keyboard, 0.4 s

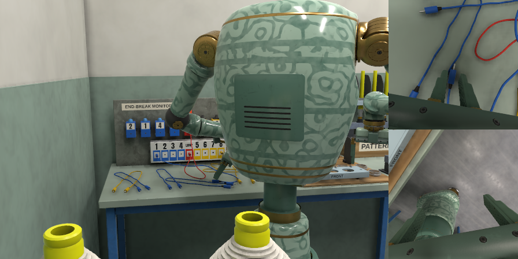R 634 337 1250, 0 100 0, 89 0 -45, 110. L 90 437 1438, -52 85 8, 15 0 99, 22. Base. Camera 470, 0 17 99, 100 1 0

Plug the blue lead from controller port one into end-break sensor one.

L> f7 w8 x3
